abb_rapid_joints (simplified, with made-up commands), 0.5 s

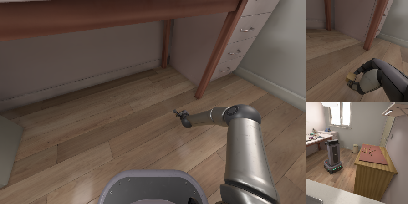R joints 98 29 26 86 13 36 6, 607 -195 83, 42 39 -82, 68 -73 0, 8, tips 13 25 104, 13 52 105, 6 38 53, -8 36 48. Torso joints 85. Base. Head 0 48. Camera 129 0 757, 67 0 -74, 0 -100 0
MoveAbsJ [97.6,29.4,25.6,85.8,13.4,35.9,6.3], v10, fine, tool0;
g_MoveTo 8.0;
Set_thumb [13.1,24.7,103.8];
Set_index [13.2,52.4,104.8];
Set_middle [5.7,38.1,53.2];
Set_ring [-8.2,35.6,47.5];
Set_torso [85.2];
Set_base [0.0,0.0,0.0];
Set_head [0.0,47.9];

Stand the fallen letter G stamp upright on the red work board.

MoveAbsJ [97.6,29.3,25.6,85.8,13.5,35.9,6.2], v80, fine, tool0;
g_MoveTo 0.0;
Set_thumb [13.9,34.0,101.0];
Set_index [15.0,42.5,101.8];
Set_middle [5.7,38.2,53.1];
Set_ring [-8.1,34.9,48.2];
Set_base [-19.0,20.2,-2.8];
